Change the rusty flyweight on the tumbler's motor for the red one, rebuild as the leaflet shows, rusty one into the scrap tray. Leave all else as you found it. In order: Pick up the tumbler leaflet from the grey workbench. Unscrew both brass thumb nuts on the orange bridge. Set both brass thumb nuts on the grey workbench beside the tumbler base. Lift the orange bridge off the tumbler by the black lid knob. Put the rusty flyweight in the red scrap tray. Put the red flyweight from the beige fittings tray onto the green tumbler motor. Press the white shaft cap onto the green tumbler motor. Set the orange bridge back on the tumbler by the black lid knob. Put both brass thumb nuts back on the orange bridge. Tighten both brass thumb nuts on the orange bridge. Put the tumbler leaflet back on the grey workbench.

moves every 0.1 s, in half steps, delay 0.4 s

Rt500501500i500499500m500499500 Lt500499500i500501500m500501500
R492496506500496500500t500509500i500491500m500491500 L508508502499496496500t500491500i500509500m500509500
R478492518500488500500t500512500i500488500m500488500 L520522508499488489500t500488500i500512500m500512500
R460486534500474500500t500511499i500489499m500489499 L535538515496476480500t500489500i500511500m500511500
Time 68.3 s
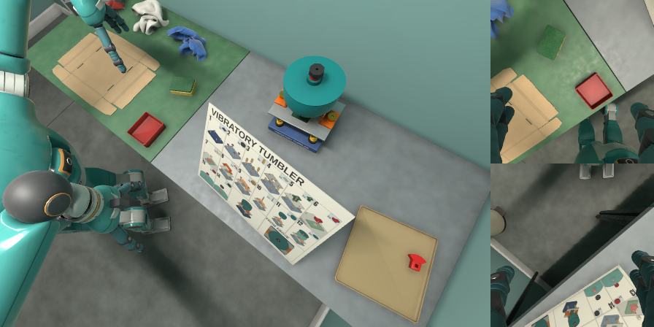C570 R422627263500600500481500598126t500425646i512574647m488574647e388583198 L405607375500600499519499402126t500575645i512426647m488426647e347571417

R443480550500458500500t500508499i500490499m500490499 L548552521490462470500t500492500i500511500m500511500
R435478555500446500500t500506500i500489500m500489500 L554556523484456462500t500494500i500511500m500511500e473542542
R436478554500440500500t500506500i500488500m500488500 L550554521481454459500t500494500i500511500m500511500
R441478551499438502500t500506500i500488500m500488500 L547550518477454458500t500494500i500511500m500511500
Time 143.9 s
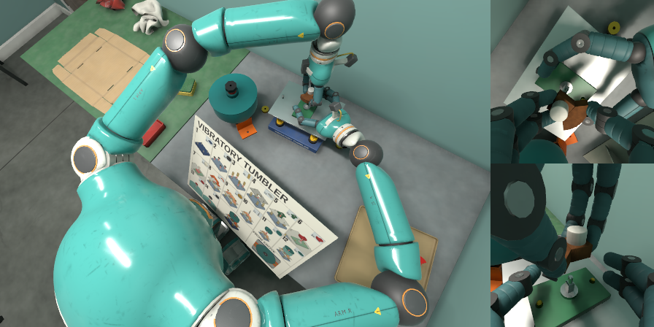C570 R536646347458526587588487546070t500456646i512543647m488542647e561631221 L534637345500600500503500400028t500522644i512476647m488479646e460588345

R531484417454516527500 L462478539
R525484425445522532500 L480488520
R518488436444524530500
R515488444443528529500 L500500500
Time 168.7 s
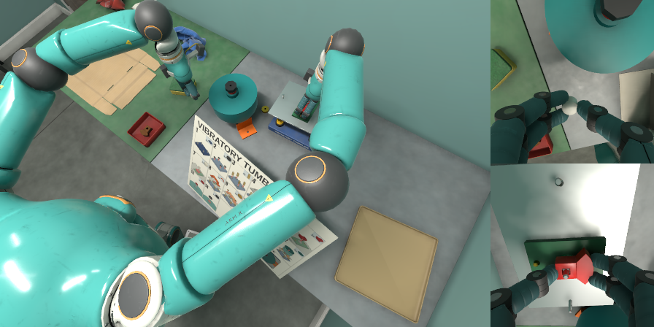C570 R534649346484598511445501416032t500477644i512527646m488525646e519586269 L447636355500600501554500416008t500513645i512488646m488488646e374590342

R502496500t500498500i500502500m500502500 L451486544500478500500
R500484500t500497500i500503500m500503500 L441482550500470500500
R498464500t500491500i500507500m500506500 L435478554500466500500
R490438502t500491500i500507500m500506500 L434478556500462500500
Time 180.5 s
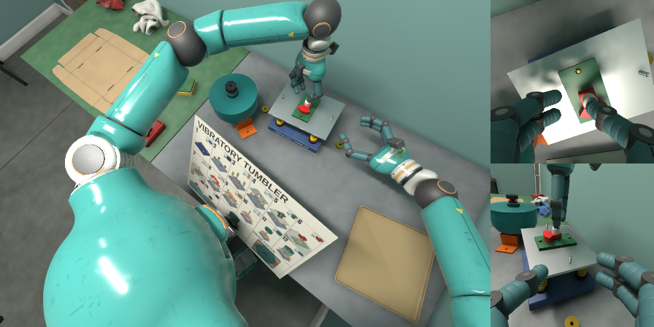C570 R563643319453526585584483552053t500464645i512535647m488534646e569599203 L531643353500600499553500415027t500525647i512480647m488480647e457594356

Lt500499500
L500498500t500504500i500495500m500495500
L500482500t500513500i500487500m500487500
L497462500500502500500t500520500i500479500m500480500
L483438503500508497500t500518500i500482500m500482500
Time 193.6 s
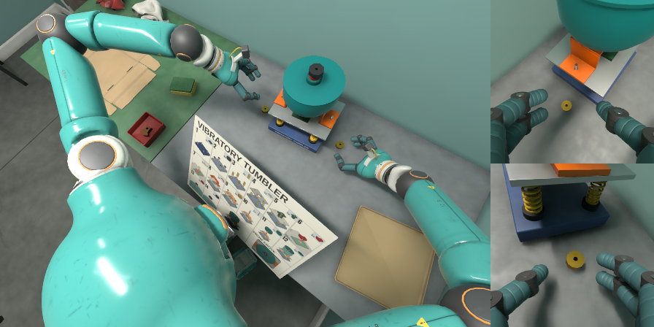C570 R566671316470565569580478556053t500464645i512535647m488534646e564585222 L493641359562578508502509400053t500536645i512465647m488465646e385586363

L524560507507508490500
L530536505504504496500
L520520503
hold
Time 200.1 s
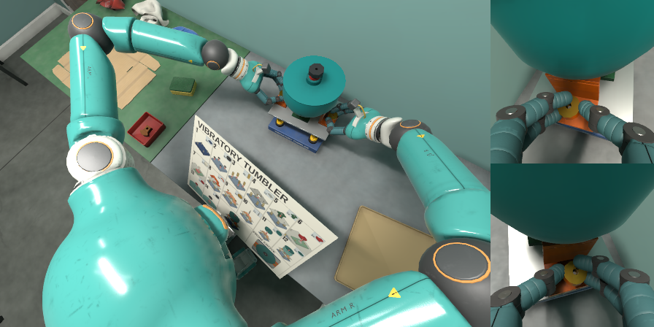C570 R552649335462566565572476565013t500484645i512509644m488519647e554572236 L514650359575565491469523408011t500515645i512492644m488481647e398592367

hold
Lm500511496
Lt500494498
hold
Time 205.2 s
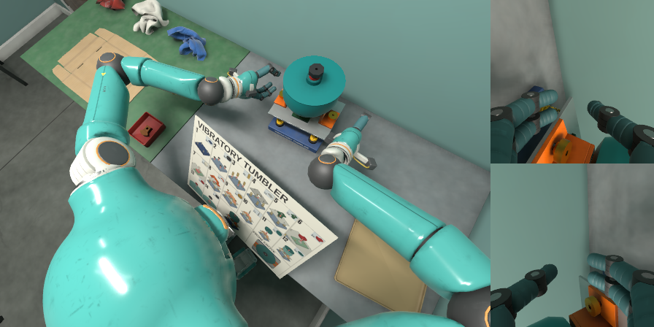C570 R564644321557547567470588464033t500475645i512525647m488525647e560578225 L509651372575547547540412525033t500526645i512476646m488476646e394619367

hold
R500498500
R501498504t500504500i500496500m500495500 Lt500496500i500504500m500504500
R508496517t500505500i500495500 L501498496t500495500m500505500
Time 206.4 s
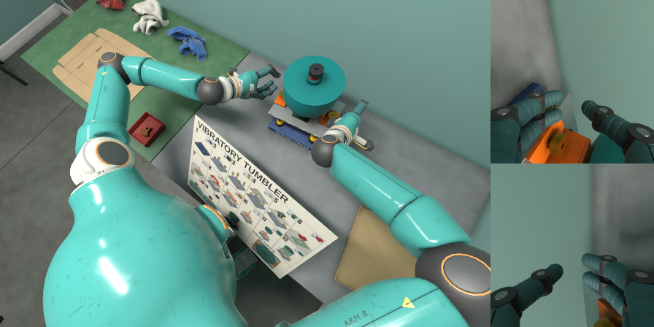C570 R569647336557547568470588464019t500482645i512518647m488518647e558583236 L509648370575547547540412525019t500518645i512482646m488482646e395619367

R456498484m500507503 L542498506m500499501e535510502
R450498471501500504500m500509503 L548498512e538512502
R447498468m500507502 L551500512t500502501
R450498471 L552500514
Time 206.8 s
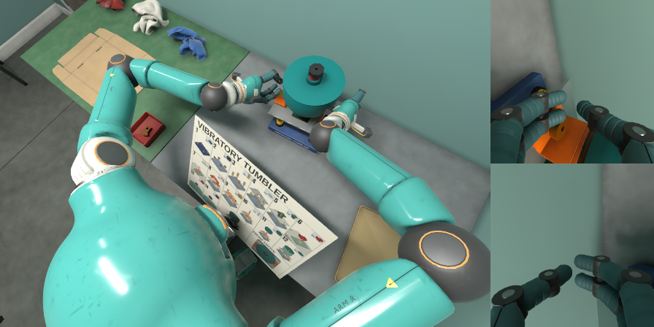C570 R569646343558547567470588464001t500492642i512510644m488510644e554583241 L512648365574547548540412525010t500513644i512486646m488486646e400622367

R451500469m500505501 L548500515
R471500473e502494493 L527500516m500500501
R497498483e503492489 L501500516
R522498512m500503500 L470500498
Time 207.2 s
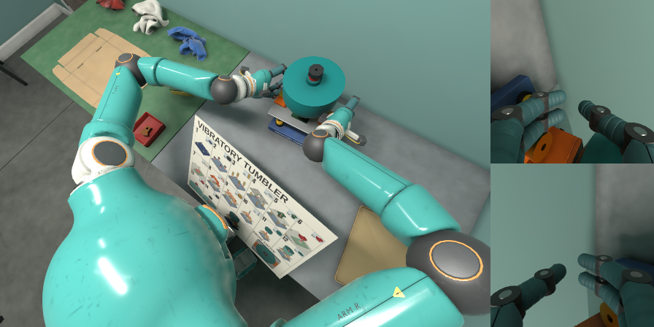C570 R563646337557547568471588463013t500484646i512514647m488514647e556581238 L519648370574548547542412524014t500516645i512485646m488485646e406623368

R540500539m500500499 L450500476
R546502553m500497499 L438504465m500501499
R542500552e488510525 L444502465e458484499
R513500540 L472500466
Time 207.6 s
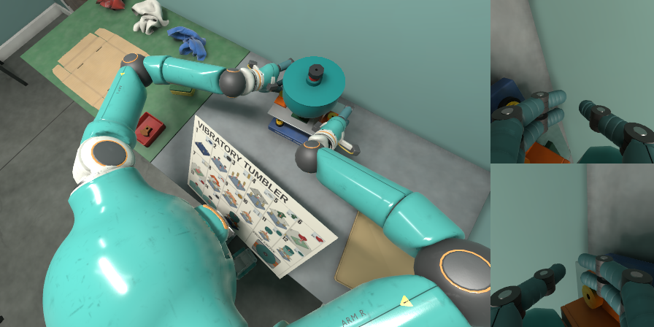C570 R559646331556547568470588464015t500484646i512515647m488518648e557580236 L524648374575548545541412524014t500516645i512485646m488484647e408623368

R485498525m500498500 L503500472
R470498501 L528500492
R458500479 L541500508
R447500468e502490493 L549498514m500499501
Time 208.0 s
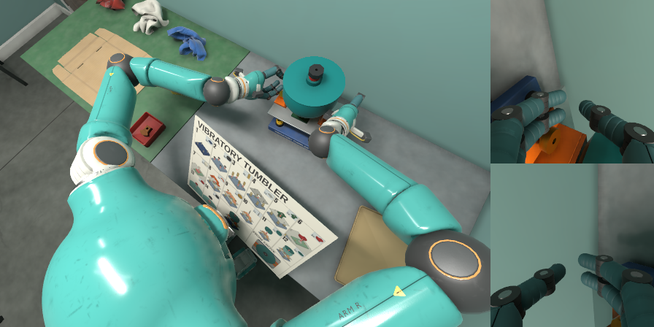C570 R568646341556547568470588464015t500484646i512515647m488517647e555583239 L512648368575547547540412525014t500516645i512485646m488485647e399621367

R441500465m500504501e497486497 L551498512
R447498468e497486497 L552500514
R452500471m500504500 L551502515
R472500474m500504500 L529502516m500501500
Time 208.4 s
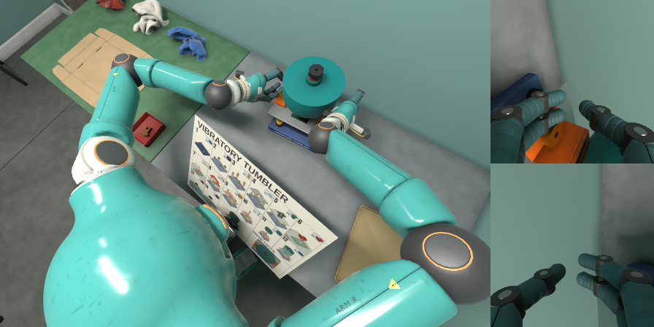C570 R567646341557547568471588463012t500484646i512515647m488512646e555583240 L515648367574548548541412525014t500516645i512485646m488485646e403622368

R497500483m500505500 L503500514
R522500512 L470500498
R539500537e496506513 L448500478e458488499
R544500552m500499500e490508524 L440502466e453482498
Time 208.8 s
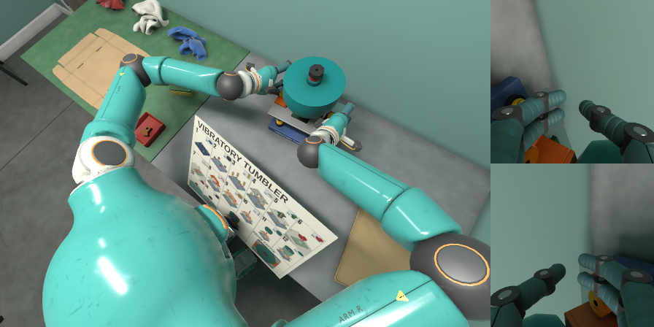C570 R560646333557547567471588463013t500484646i512515647m488513646e556580237 L523648373574548546542412524014t500516645i512485646m488484647e408623368

R542498552m500498500e488510525 L444502465
R515500541 L475500466
R485502525 L506500472
R469502499m500499500 L528502492
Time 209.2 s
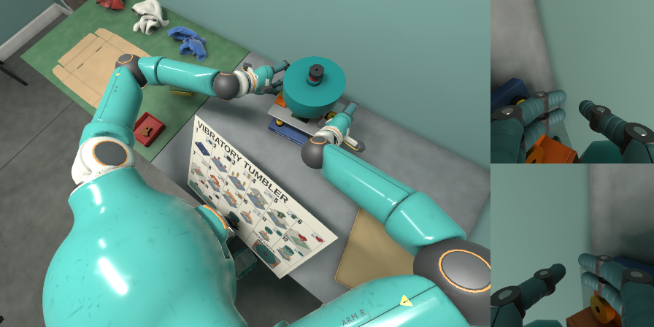C570 R564647335556547568470588464015t500484646i512515647m488517646e556581237 L518648371575547546540412525014t500516645i512485646m488485647e403622368

R457502478 L541500508
R445502466e500488494 L549498514
R441500465m500506502 L551498512
R447498468 L552500514
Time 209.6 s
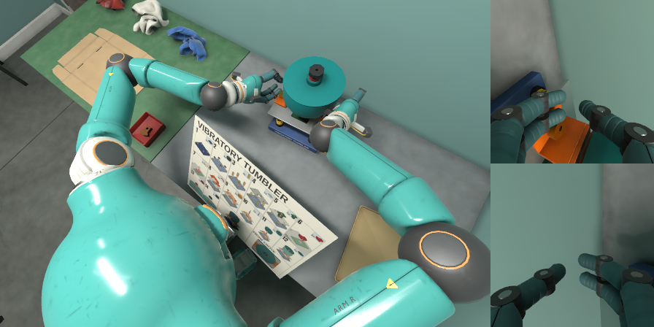C570 R569646343557547567470588464014t500484646i512515647m488514646e554583242 L512648365574547548540412525014t500516645i512485646m488486646e400622367

R450498471m500506501 L551500515
R469500474 L529500516e520502500
R496500482 L500502514
R514498497m500504501e504496490 L459500492
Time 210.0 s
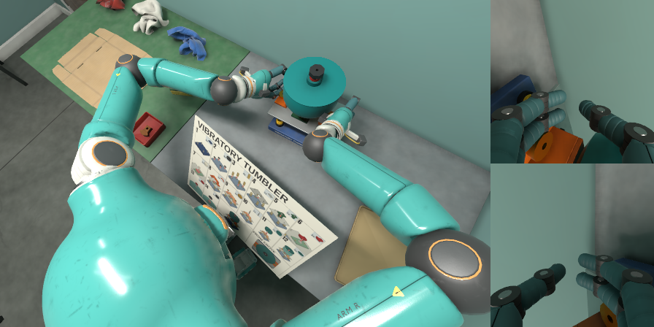C570 R563646337557547568471588463012t500484646i512515647m488512646e555581239 L519648370574548547541412524014t500516645i512485646m488485646e406623368

R524496513e499498501 L431498469
R515496513m500499500e497496503 L447498474
Rm500497499e499498501 L480498491
hold
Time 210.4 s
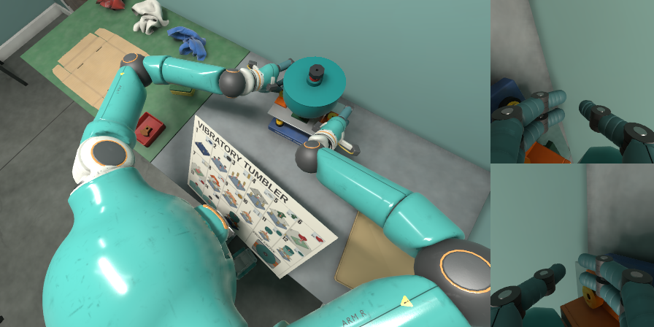C570 R559647331556547568470588463014t500484646i512515647m488516647e557581235 L523648374575548546541412524014t500516645i512485646m488485647e408623368

hold
hold
hold
R500498500
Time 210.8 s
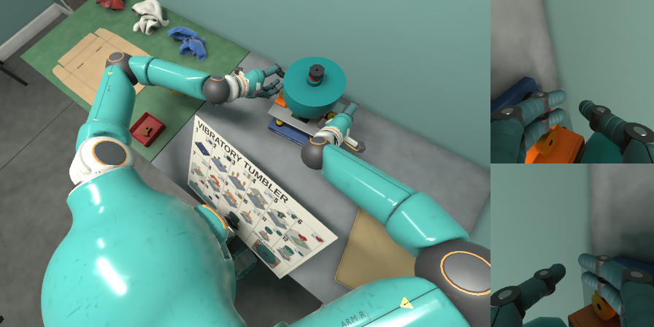C570 R562646333556547568470588464015t500484646i512515647m488517647e557580236 L513647369575547547540412525014t500516645i512485646m488486647e400620367

L500498503
hold
hold
hold
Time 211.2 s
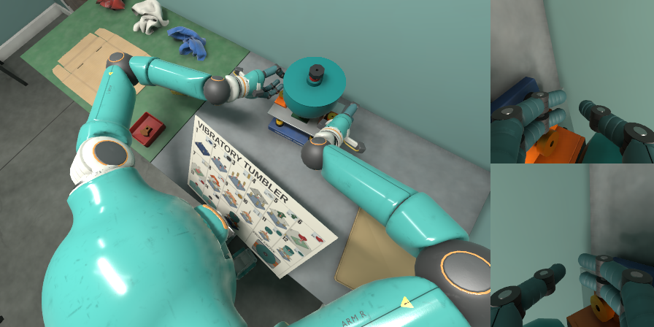C570 R562646333556547568470588464014t500484646i512515647m488515647e557580236 L514648369575547547540412525014t500516645i512485646m488485647e400621367

R526502536 L487502490
R545502567 L479504478
R524504560e484514535 L491504473
R490502532e483500528 L512502475
R470500501 L528500492
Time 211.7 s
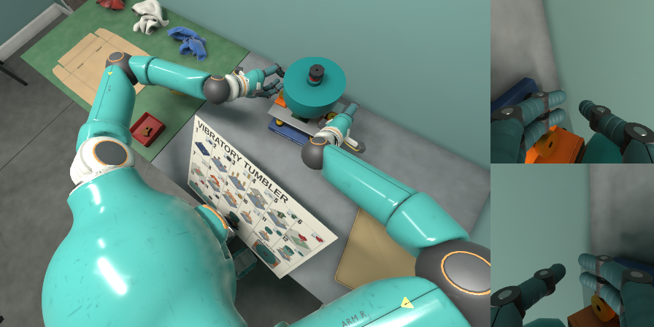C570 R562646333556547568470588464014t500484646i512515647m488515647e557580236 L514647370575547547540412525014t500516645i512485646m488485647e400620367

R456498481 L539498509
R445502469m500503501 L546498514
R441502465m500506501 L549498514
R445500466e497490497 L552500516e542510501
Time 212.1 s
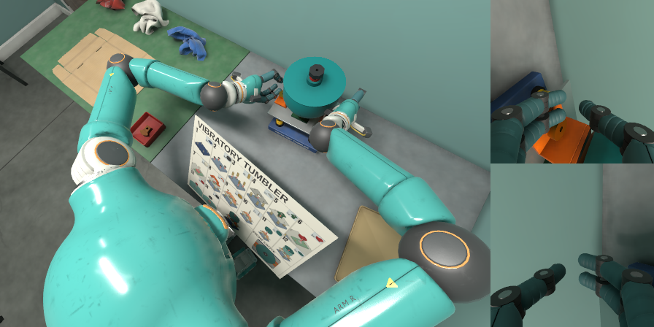C570 R569646343557547567470588464013t500484646i512515647m488514646e554583242 L512648365574547547540412525014t500516645i512485646m488486646e400622367

R450500471m500506501e497486497 L549500516
R471500475 L527500516
R496502484m500505501 L501500516
R521504510m500504501 L470502498
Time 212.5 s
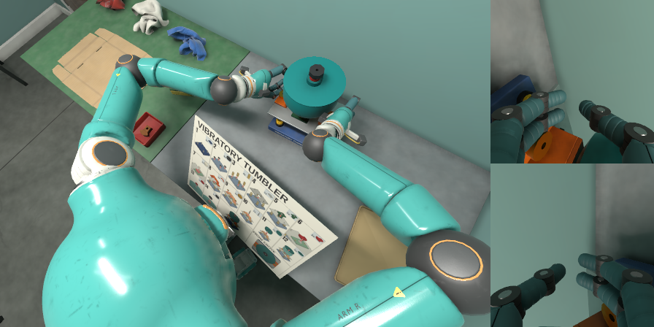C570 R563646337557547567471588463012t500484646i512515647m488512646e556581238 L519648370574548547541412524014t500516645i512485646m488484647e406623367

R540500539m500502501e496508513 L448500478
R544500555m500498500e490510524 L438500465
R540500553e490512524 L443502464
R513502540e487510527 L472502466
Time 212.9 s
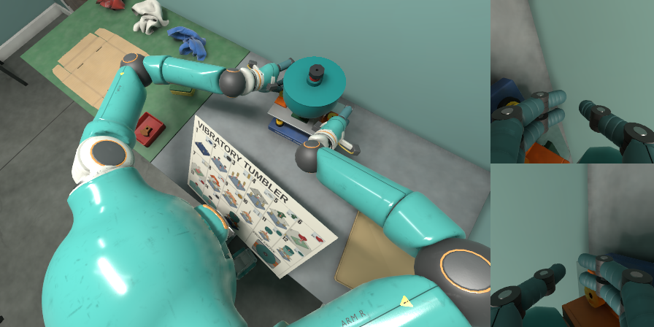C570 R559646331556547568470588464014t500484646i512515647m488516647e557580236 L524648374575548546541412524014t500516645i512485646m488485647e408623368

R487500524m500498499 L506500472
R469502499 L528500492
R456500481 L541500508
R445502466 L549498514
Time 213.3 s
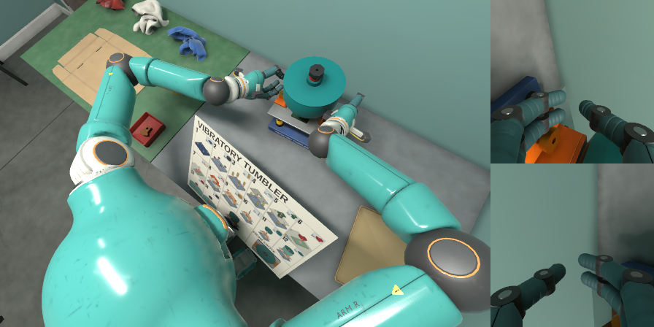C570 R568646341556547568470588464015t500484646i512515647m488517647e555582240 L512648368575547546540412525014t500516645i512485646m488485647e398621367

R438502462m500507501e500488494 L549498514
R443500466m500507501e496488499 L551500515e542510501
R450500471m500507501e499490499 L549500516e540508501
R469500474e502494493 L529500519
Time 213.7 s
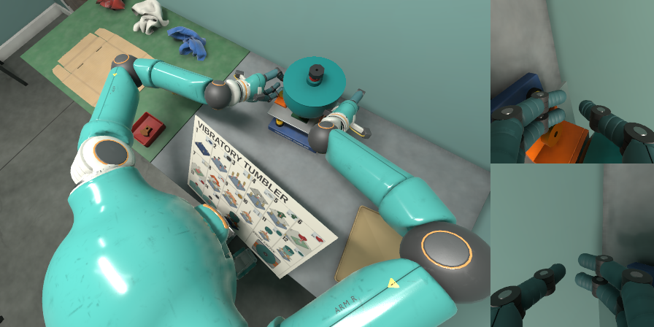C570 R567646342557546567471589464011t500484646i512515647m488509645e555582240 L515648367574548548541412525014t500516645i512485646m488485647e403623367

R496502484m500506502 L503502514
R521502510m500506502 L470500498
R539502537 L448500478
R546500553m500498500e491512522 L440502466
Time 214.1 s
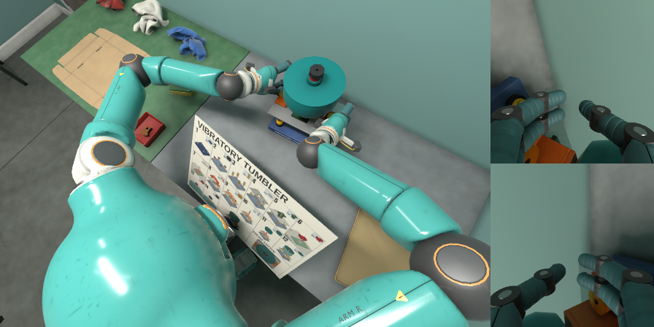C570 R560646333557547567471588463013t500484646i512515647m488513646e556580237 L523648373574548546542412524014t500516645i512485646m488484647e408623368

R540500553m500497499e487508527 L445502464
R515498541m500497499 L472500466
R487500524 L505500473
R470500501m500498500 L528500492
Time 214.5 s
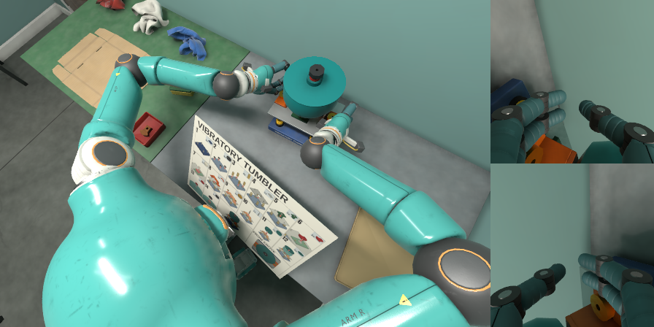C570 R563646335556547568470588464016t500484646i512515647m488519647e556581237 L518648372575547546540412525014t500516645i512485646m488485647e403622367

R456502481 L541500508
R445502466e500488494 L549498514e538508502
R441502462m500506501e499486496 L549498514e541506502
R444498468m500507501e499488496 L552502514
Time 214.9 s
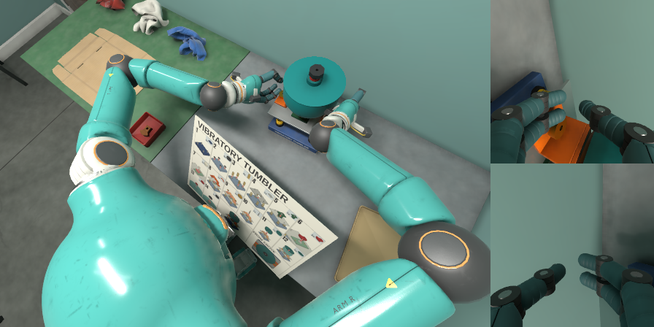C570 R568646343557547567470588464014t500484646i512515647m488515646e554582242 L512648365574547547540412525014t500516645i512485646m488485647e400622367

R450500471e499494499 L549502516
R469500474m500507501e504496490 L529500519
R493500481e507496485 L500502514
R514496500 L458498494
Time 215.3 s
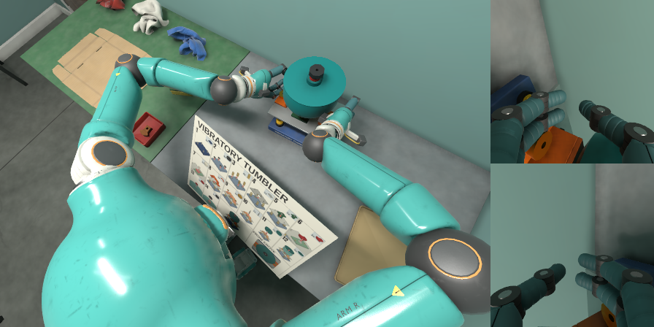C570 R563646337557547568471588463012t500484646i512515647m488511646e555581239 L519648370574548547541412524014t500516645i512485646m488484647e405623368

R524496513 L430496470
R515500510m500499500 L447502474
Rm500497500 L482498490
R503498500
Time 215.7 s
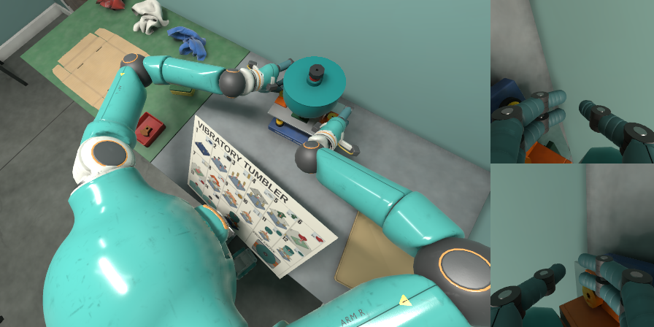C570 R559646331556547568470588463014t500484646i512515647m488516646e556579236 L523648374575548546541412525014t500516645i512485646m488485647e408623368

hold
hold
hold
R526502536 L487502490
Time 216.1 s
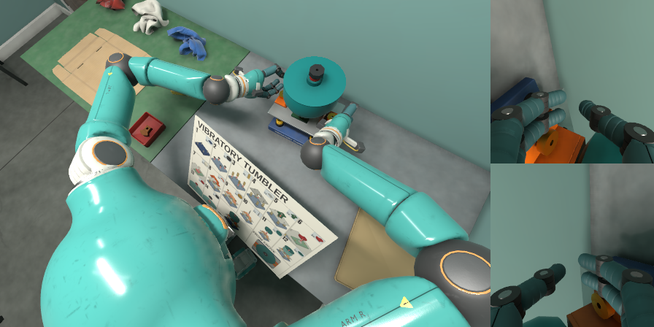C570 R562646333556547568470588464015t500484646i512515647m488517647e557580236 L513648370575547547540412525014t500516645i512485646m488485647e399621367

R548506567e487520535 L478504480
R524506560e481512538 L491504476
R490502532 L512502475
R470496501 L528498492
